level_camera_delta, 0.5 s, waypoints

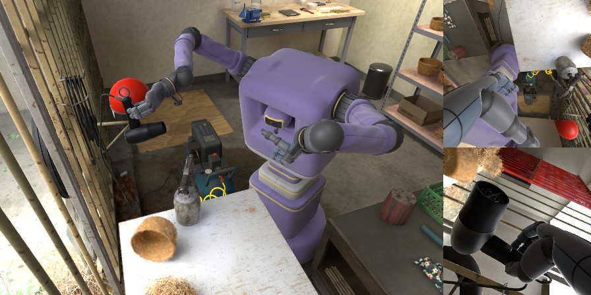R -284 504 831, -95 31 -9, 7 -10 -99, 22, tips 17 20 105, 26 58 106, 7 58 106. L 137 497 643, -69 17 71, -43 -88 -20, 83, tips 17 11 104, 26 -91 107, 7 -91 107. Camera 923, 0 62 78, 100 0 0

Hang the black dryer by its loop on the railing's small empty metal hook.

R381521561512523518485t502528490i500480492m500489496 L500499501500500500500t500500501i500500500m500500500
